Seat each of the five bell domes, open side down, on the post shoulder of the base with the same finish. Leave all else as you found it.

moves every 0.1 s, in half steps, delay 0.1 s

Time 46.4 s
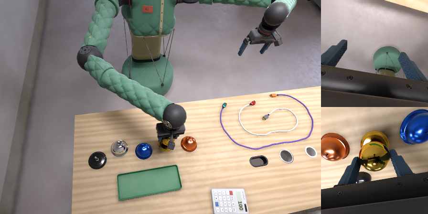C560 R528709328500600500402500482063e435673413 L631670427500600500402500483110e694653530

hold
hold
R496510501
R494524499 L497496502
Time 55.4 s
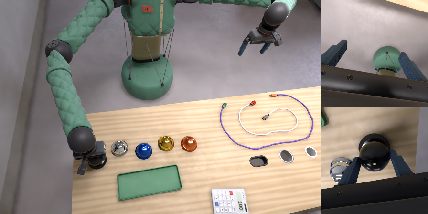C560 R450716306500600500402500482062e398676421 L631670427500600500402500483110e694654530

R498506504
R498504501
R498502501
R498502501
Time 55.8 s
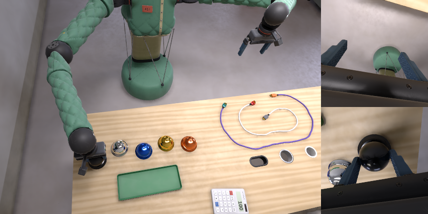C560 R450718306500600500402500482062e398677421 L631670427500600500402500483110e694654530

hold
hold
hold
R498502504
R498506504
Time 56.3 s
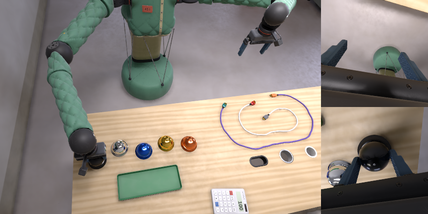C560 R450718306500600500402500482062e397677421 L631670427500600500402500483110e694654530

R498508501
R498506501500500500524
hold
hold
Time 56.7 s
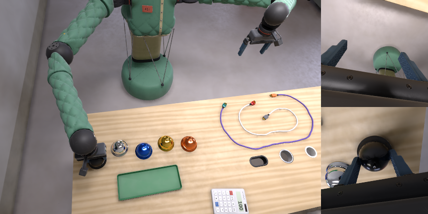C560 R450720306500600500402500482062e397678421 L631670427500600500402500483110e694654530

hold
hold
hold
R497494502
R497480502
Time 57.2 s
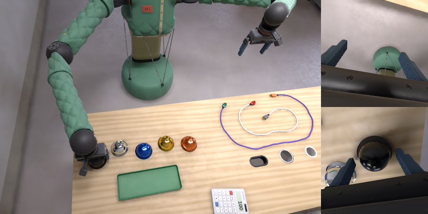C560 R450720306500600500402500482086e397678421 L631670427500600500402500483110e694654530

R499462503
R499434503e526470489
R498412501e531456488 Le496500488
R499408503
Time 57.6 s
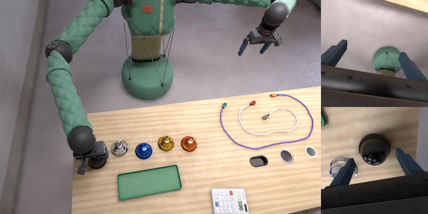C560 R450710306500600500402500482086e398671421 L631670427500600500402500483110e694653530

R499414503
R498436501
R498462501
R498482501
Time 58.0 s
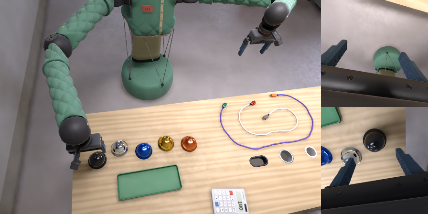C560 R450695306500600500402500482086e400666420 L631670427500600500402500483110e694653530

R497492502
hold
hold
hold
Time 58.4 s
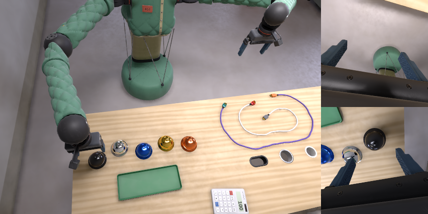C560 R450693306500600500402500482086e401665420 L631670427500600500402500483110e694653530

hold
hold
hold
hold
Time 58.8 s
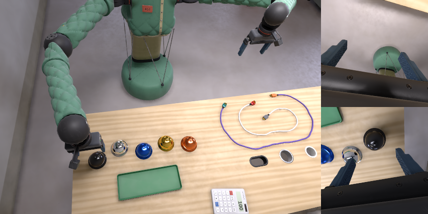C560 R450693306500600500402500482086e401665420 L631670427500600500402500483110e694653530

hold
hold
hold
hold
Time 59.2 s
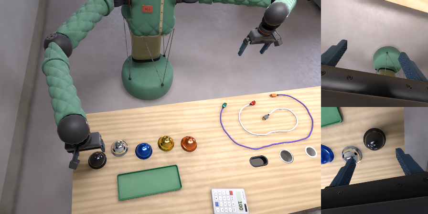C560 R450693306500600500402500482086e401665420 L631670427500600500402500483110e694653530

done
